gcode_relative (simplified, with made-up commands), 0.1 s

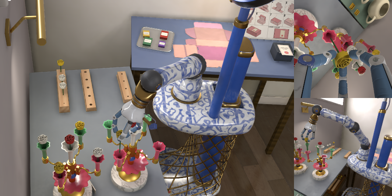R 411 527 412, 36 15 -92, 87 31 39, 31, tips 0 -24 146, 20 11 147, -21 12 146. Base. Camera 465 1489 1489, -10 -73 -68, -99 5 10

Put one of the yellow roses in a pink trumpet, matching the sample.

G91 G1 X0.2 Y-0.7 Z-9.7 A0.2 B0.2 C0.0 S16.6
